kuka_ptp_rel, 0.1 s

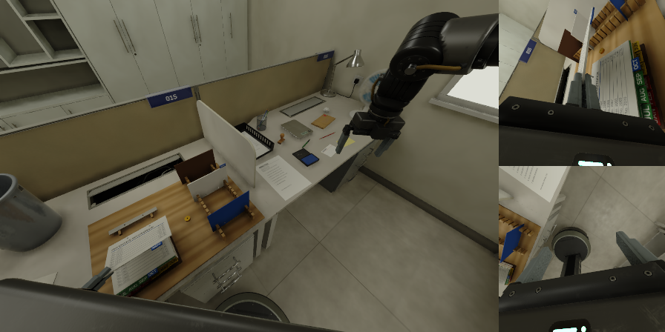R joints 125 28 -126 90 -72 31 147, 568 -286 428, 0 0 -100, 0 -100 0, 110. L joints -55 11 52 112 -49 30 -50, 190 461 177, 94 -27 -22, -30 -29 -91, 4. Torso joints 830. Base. Camera 130 9 776, 69 8 -72, 12 -99 0

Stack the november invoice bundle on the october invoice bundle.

L: PTP_REL {A1 0.33, A2 0.44, A3 -1.72, A4 -4.31, A5 0.64, A6 4.18, A7 -6.77}
L: GRIP(0.4)
